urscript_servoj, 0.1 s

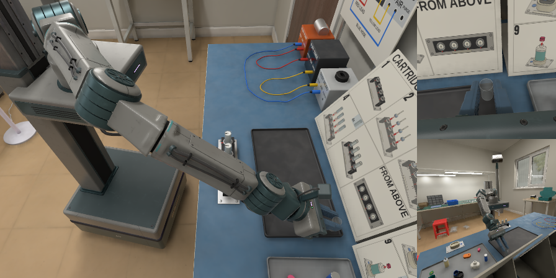R joints 47 85 47 56 7 12 108, 827 -269 47, 80 15 -58, 19 -98 0, 20. Torso joints 533. Base. Camera 617 -579 652, -18 63 -76, 97 22 -4
servoj([0.8207, 1.4872, 0.8198, 0.9748, 0.1177, 0.2035, 1.8886])
rq_move(209)
set_torso([0.533])
set_base([0.000, 0.000, 0.0000])

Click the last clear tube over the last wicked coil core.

servoj([0.8215, 1.4791, 0.8173, 0.9815, 0.1201, 0.2026, 1.8922])
rq_move(255)
set_base([0.000, 0.000, -0.0003])
